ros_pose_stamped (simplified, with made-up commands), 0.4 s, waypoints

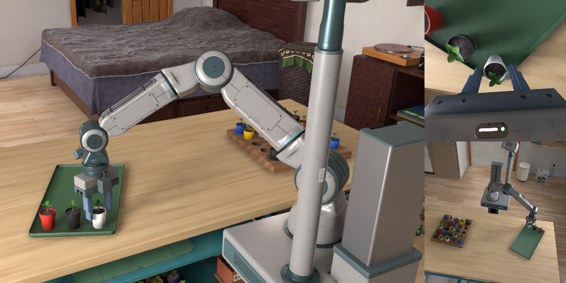R 387 488 52, -1 0 -100, 36 -93 0, 52. Base. Camera -780 771 779, 81 -44 -40, -46 -89 3
pose: {position: {x: 0.3866, y: 0.4875, z: 0.0522}, orientation: {x: -0.983, y: -0.182, z: 0.005, w: 0.000}}
gripper: {position: 0.0521}
base: {forward: 0.0000, left: 0.0000, turn_left: 0.000}

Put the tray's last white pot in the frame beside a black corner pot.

pose: {position: {x: 0.3858, y: 0.4877, z: 0.0436}, orientation: {x: -0.983, y: -0.181, z: 0.004, w: 0.001}}
base: {forward: 0.0000, left: 0.0000, turn_left: 0.001}
